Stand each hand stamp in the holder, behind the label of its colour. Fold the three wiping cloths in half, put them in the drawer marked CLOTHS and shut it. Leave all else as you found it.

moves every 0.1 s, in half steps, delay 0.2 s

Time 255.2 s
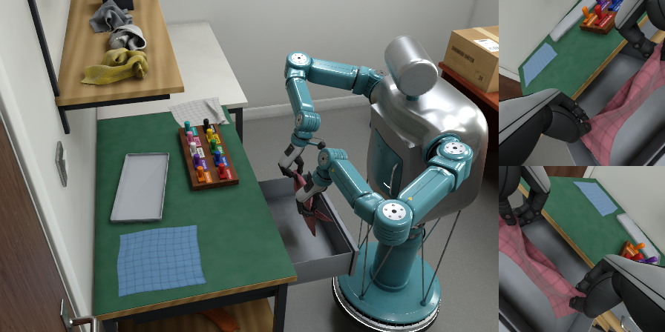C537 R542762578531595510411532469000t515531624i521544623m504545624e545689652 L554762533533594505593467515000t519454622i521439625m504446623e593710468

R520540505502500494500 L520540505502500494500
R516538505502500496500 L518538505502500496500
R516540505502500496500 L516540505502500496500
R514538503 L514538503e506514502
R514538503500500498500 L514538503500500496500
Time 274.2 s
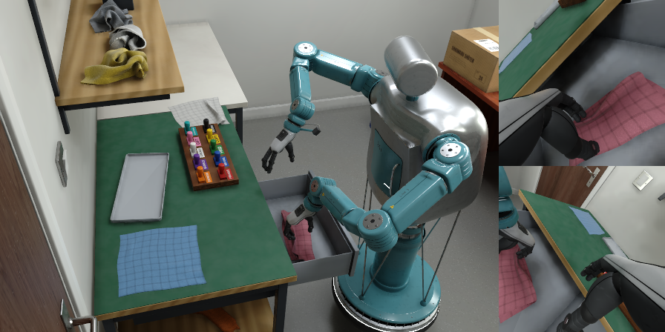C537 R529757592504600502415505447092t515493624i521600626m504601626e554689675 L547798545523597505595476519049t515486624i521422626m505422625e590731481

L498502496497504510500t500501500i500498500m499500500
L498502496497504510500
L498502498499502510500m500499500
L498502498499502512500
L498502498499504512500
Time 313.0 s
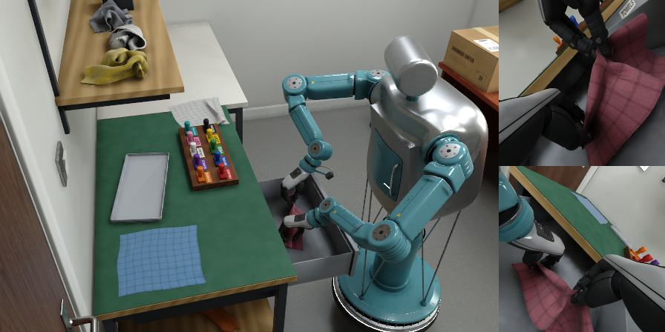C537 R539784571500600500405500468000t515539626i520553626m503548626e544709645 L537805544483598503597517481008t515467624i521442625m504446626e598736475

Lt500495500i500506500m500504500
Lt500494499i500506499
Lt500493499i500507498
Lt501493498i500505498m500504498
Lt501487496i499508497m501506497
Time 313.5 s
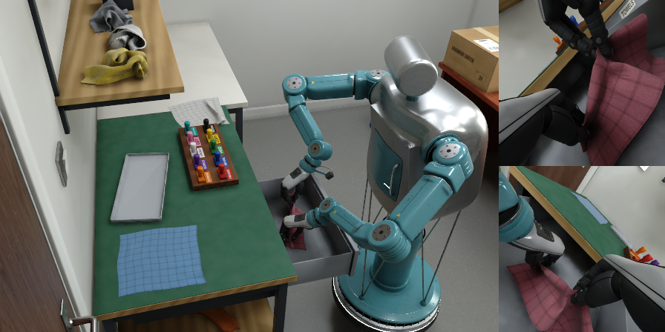C537 R539784571500600500405500468000t515539626i520553626m503548626e544709645 L537805544483598503597517481000t515464625i521448626m504451626e598736475

Lt502481493i498512495m501508495
Lt502480493i498513495m501509496
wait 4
L500498500
L502494498500498498500m501508495
L504490498
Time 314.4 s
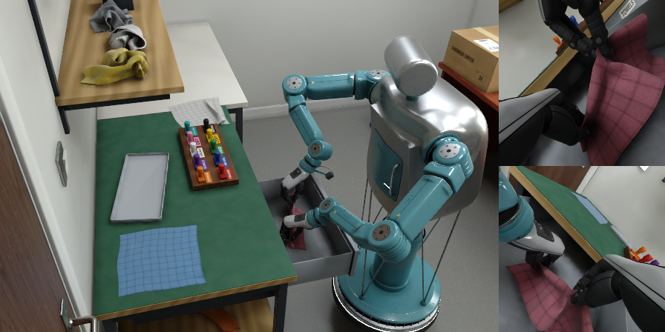C537 R539784571500600500405500468000t515539626i520553626m503548626e544709645 L537805544483598503597517481000t515463625i521450626m504451627e598736475

R500498500 L506486498500496496500
L508482497500496496500
R500496500 L510480495500496496500
L510480495500496496500
R500498500 L510480495500494494500
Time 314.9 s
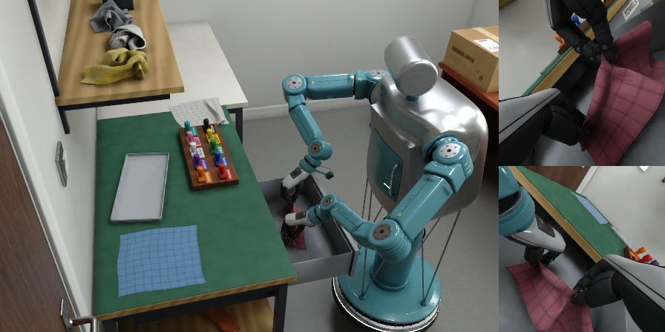C537 R539784571500600500405500468000t515539626i520553626m503548626e544709645 L538801544486599502598515484000t515463625i521449626m504450627e597735474

R500498500 L510480495500494494500
L510480495500496494500e494482494
R500496500 L510478495500496494500
R500496502500496500500 L508478495498494496500
R500496502 L510478495500494496500
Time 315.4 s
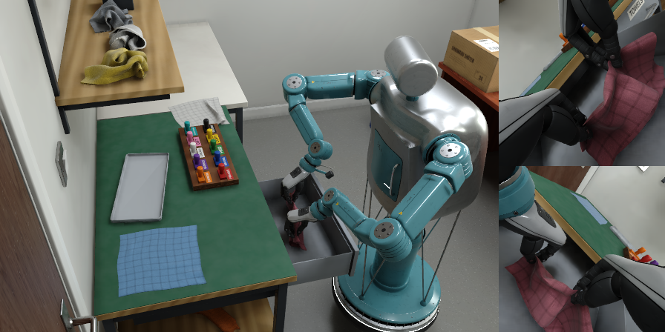C537 R539783571500600500405500468000t515539626i520553626m503548626e544708645 L541796542490600502599510488000t515463625i521449626m504450627e597731473

R500496500500494500500 L510476493500496494500
R500494498500492500500 L510474493500496494500
R500494500500492500500 L510474493500494496500
R500494500498492500500 L512476495500494496500
R500494500498490500500 L510476495500494496500
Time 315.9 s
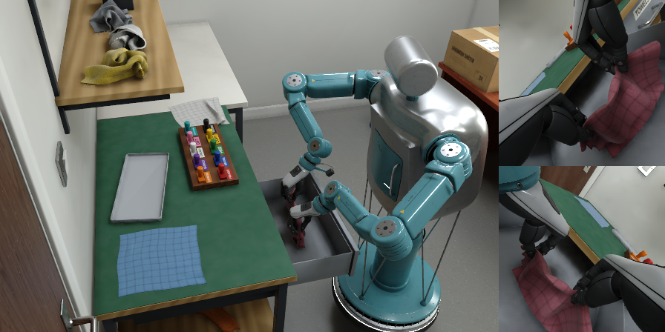C537 R539782572500600500407500463000t515539626i520553626m503548626e544707647 L544790541495600501600505493000t515463625i521449626m504450627e596728471

R500494500500492500500 L510474493500494494500
R500494500500492500500 L510476493500494494500e496480494
R500494500500492500500 L510478493500496496500
R500496500500494500500 L508480495500496496500
R500498500500496500500 L506486498
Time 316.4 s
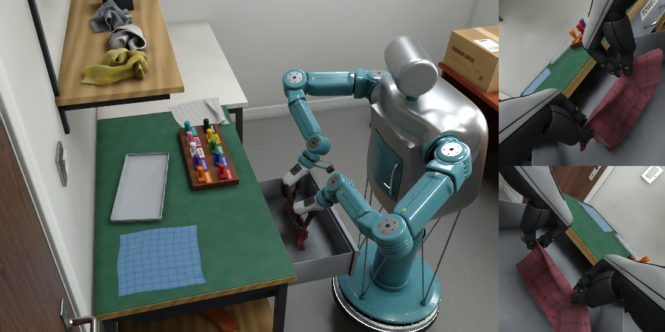C537 R539780572500600499410500456000t515539626i520553626m503548626e544705649 L547783539499600501600501498000t515463625i521449626m504450627e596725469

L502492498
R500498502500498500500
hold
R500500500
hold
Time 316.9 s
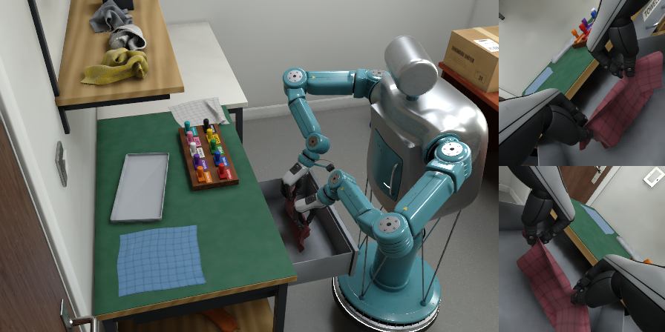C537 R540780572500600499412500453000t515539626i520553626m503548626e544705650 L548781538500600500600500500000t515463625i521449626m504450627e596723469

L500500500500498500500
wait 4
L500498500
R500498500 L500496500
R500490500 L500490500
R500482500 L502482500
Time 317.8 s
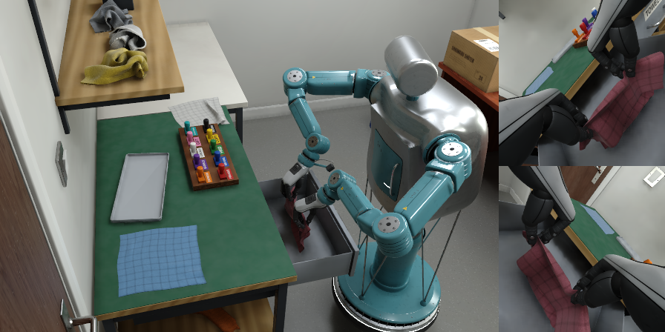C537 R540780572500600499412500453000t515539626i520553626m503548626e544705650 L548780539500600500600500501000t515463625i521449626m504450627e596723469

R502472502 L502472498
R502464502 L502464498
R502460500 L502458500
R502458500 L502456500
R502456502502500500500 L502456500e492470497
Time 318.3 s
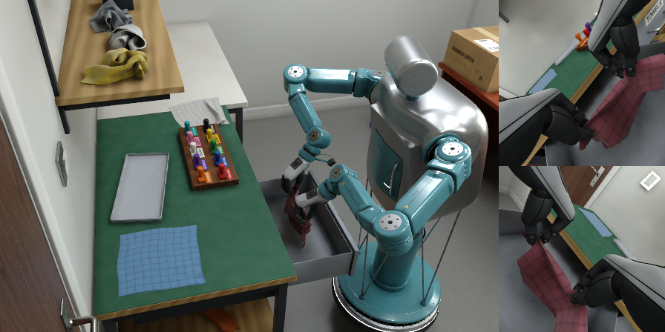C537 R540773572500600499412500453000t515539626i520553626m503548626e544701651 L548774538500600501600500500000t515463625i521449626m504450627e595720468

R502458502e500464504 L502456498498502500500
R502458502 L502456498
R502456500 L502456500
R500458500 L502456500
R500462502 L502460500
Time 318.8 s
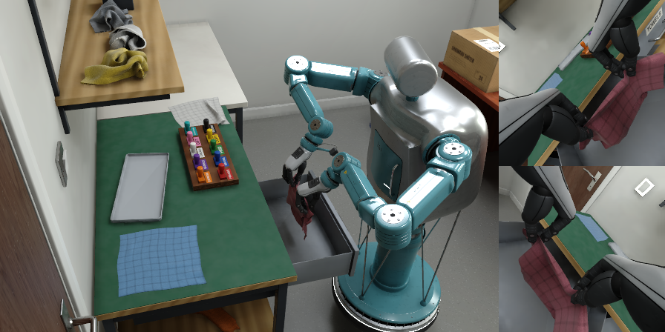C537 R540762572500600500412500453000t515539626i520553626m503548626e544693652 L549762538500600500600500500000t515463625i521449626m504450627e594713467

R502470502 L502468498
R502478500 L502478500
R500488500 L500486500
hold
R500498500
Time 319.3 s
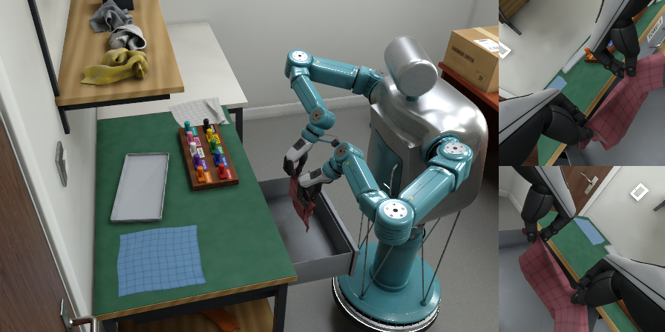C537 R541753572500600500412500453000t515539626i520553626m503548626e545687653 L549753538500600500600500500000t515463625i521449626m504450627e593709467

hold
R500500500
hold
hold
hold
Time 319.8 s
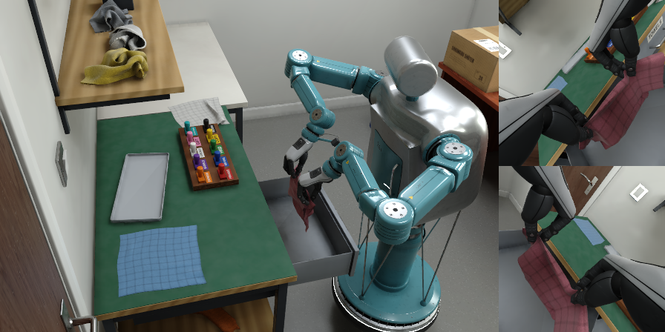C537 R541753572500600500412500453000t515539626i520553626m503548626e545687653 L549753538500600500600500500000t515463625i521449626m504450627e593708467

hold
B498500500
B489500500
B474500501
B460500502
L506496500 B454500502
B457500501
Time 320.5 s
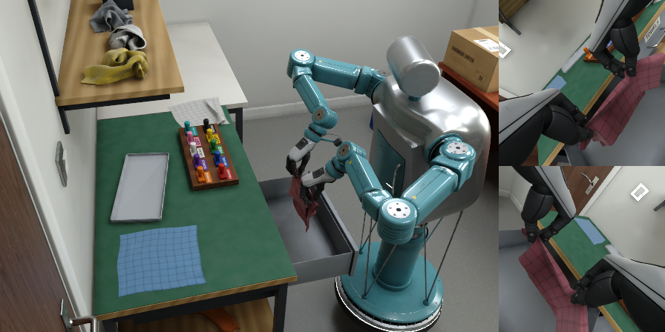C537 R545754573501600500412501453000t515539626i520553626m503548626e550687654 L553754539500600500600500500000t515463625i521449626m504450627e598708468

B469500501
B486499500
hold
hold
hold
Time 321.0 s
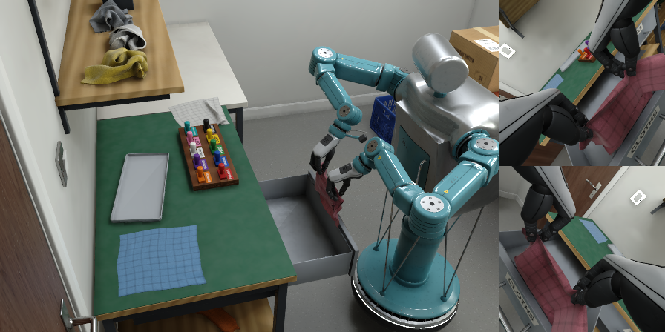C537 R565753577500600500412500452000t515539626i520553626m503548626e568687659 L573753544499600500600501500000t515463625i521449626m504450627e617708472

hold
hold
hold
R500500500
hold
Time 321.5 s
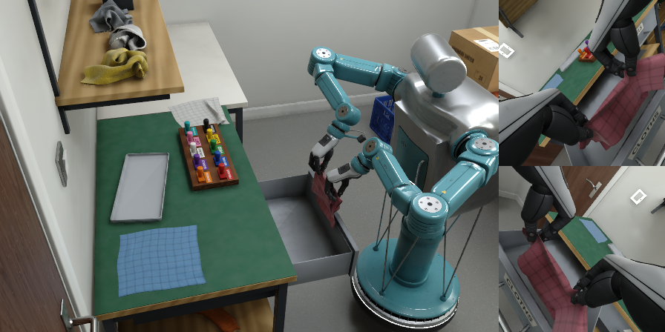C537 R563753577500600500412500452000t515539626i520553626m503548626e568687659 L572753544500600500600500500000t515463625i521449626m504450627e616708472

hold
hold
hold
hold
hold
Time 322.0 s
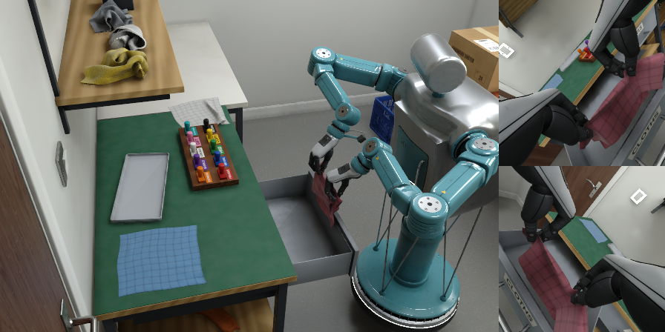C537 R563753577500600500412500452000t515539626i520553626m503548626e568687659 L572753544500600500600500500000t515463625i521449626m504450627e616708472

hold
hold
hold
hold
hold
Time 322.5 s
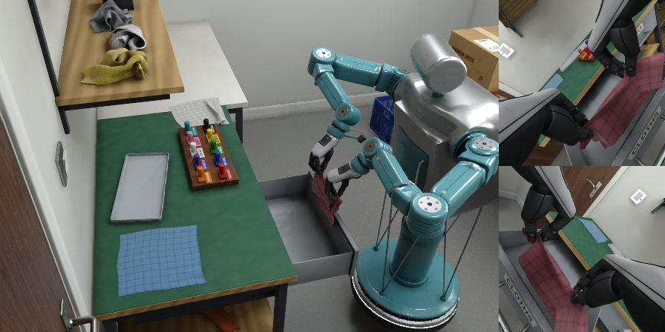C537 R564753577500600500412500452000t515539626i520553626m503548626e568687659 L572753544500600500600500500000t515463625i521449626m504450627e616708472

hold
hold
hold
hold
hold
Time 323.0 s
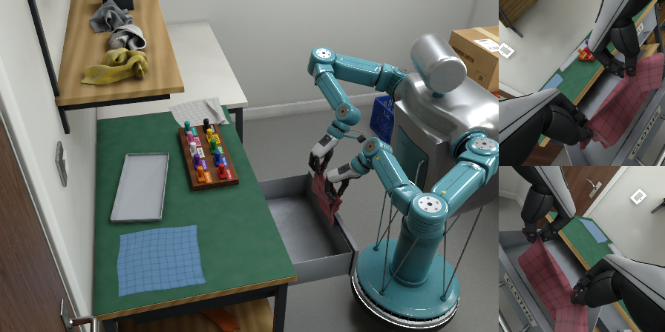C537 R564753577500600500412500452000t515539626i520553626m503548626e568687659 L572753544500600500600500500000t515463625i521449626m504450627e616708472

hold
hold
hold
hold
hold
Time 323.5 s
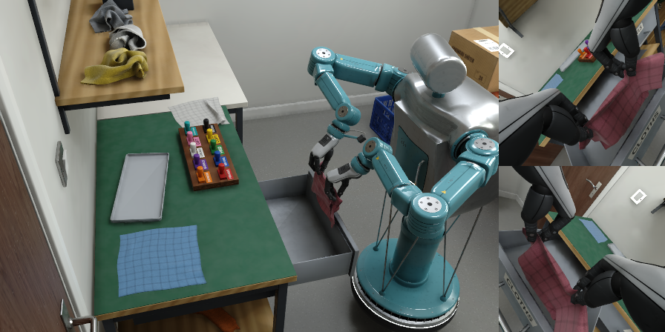C537 R564753577500600500412500452000t515539626i520553626m503548626e568687659 L572753544500600500600500500000t515463625i521449626m504450627e616708472

hold
R502500500 L502500500
R506500502500502500500 L506500502500502500500
R510500503500504500500 L510500503500504500500
R514498503500506500500 L514500505500506500500
R516498505500508500500 L518500505500508500500
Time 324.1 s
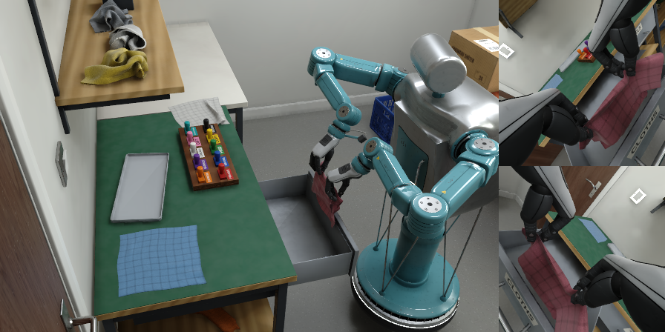C537 R564753578500600500412500453000t515539626i520553626m503548626e568687658 L573753544500600500600500499000t515463625i521449626m504450627e616708472

R518498505500510500500 L522500504500508500500
R520500505500510500500 L523498506500508500500
R522500504500510500500 L523498506500508498500
R522498504500510500500 L523500506500508498500
R520498505500508500500 L523500506502508500500
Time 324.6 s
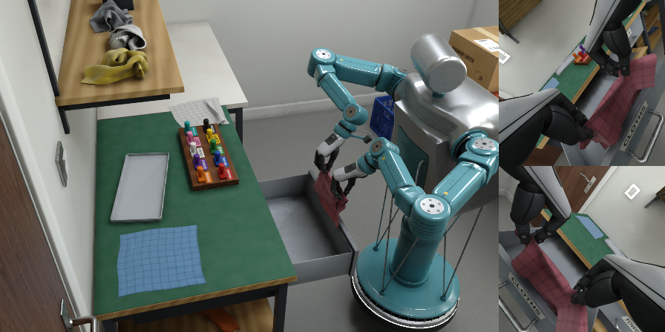C537 R569753579500600500408500460000t515539626i520553626m503548626e567687656 L578753545500600500600500492000t515463625i521449626m504450627e617709471

R518500505500508500500 L521500507502508500500
R516504503500508500500 L516504505500508500500
R514508501500506500500 L514508505500506500500
R508514501502504500500 L510514503
R504520502 L504518502
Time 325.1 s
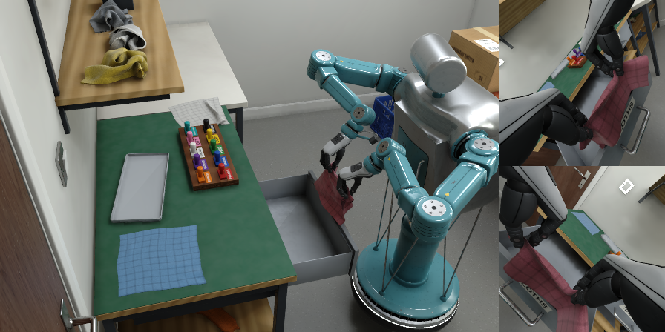C537 R574753580500600500405500468000t515539626i520553626m503548626e567687653 L583753547500600500599500485000t515463625i521449626m504450627e619709470

R500522500 L500522500
R498524500 L500522500
R498524500 L500522500
R500524500 L500524500e502506500
R500522500 L500522500
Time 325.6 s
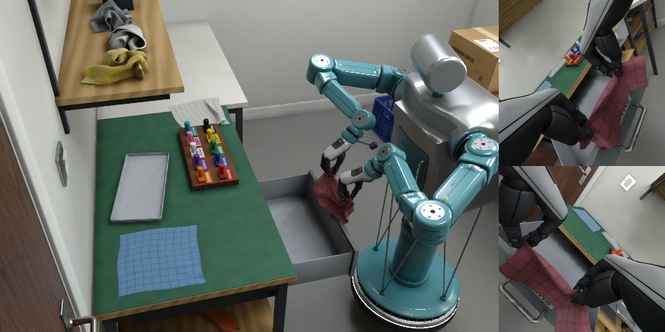C537 R575758580500600500405500469000t515539626i520553626m503548626e566690650 L584758547500600500599500485000t515463625i521449626m504450627e620712470

R500522500 L500522500
R500522500 L500522500
R500522500 L500520500
R498518500 L500516500
R498514500 L500512500
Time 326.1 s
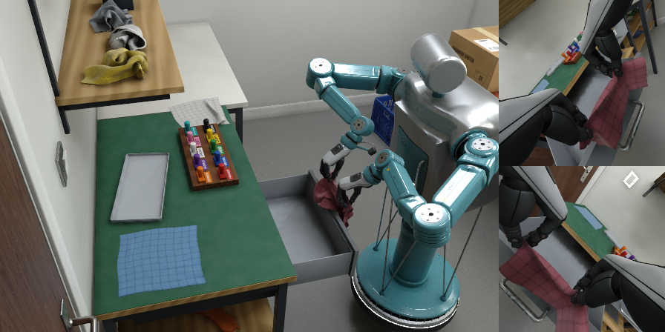C537 R575764580500600500405500469000t515539626i520553626m503548626e565694649 L584764547500600500599500485000t515463625i521449626m504450627e620715470

L500508500
hold
R502500500
hold
hold
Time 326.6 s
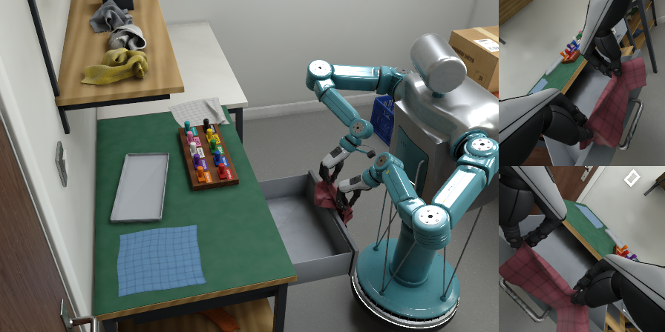C537 R574767580500600500405500469000t515539626i520553626m503548626e565696649 L584767547500600500599500485000t515463625i521449626m504450627e621717470

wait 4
L500498500
R498496500 L500494500
R498486500 L500484500
R500474500 L498474500
R500462500498500500500 L498464498
R498456500 L498458498
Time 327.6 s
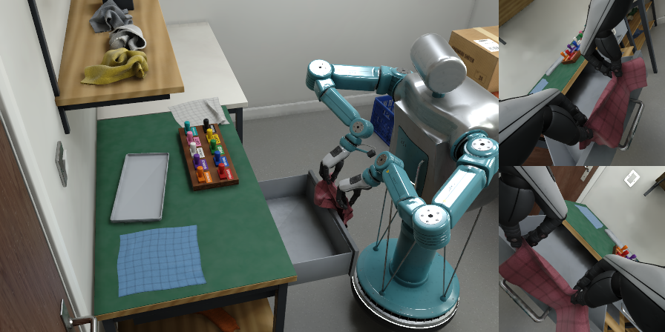C537 R574766580500600500405500469000t515539626i520553626m503548626e565696649 L584765547500600500599500485000t515463625i521449626m504450627e621716470

R498454500 L498454500
R498456500 L498454500
R498456498 L498456498e494466498
R496458498 L494458498
R492464499 L488464497
